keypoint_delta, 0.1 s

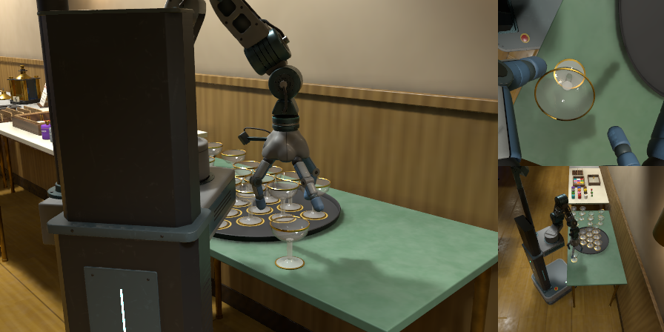R 77 378 1132, 0 100 0, 88 0 48, 105, tips 0 -62 157, 126 0 136, 0 62 158, -126 0 136. Base. Camera 1227, 0 26 97, 100 2 0

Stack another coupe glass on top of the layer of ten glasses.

R507503477505500498493500501t500500500i500500500m500500500r500500500 B500500500
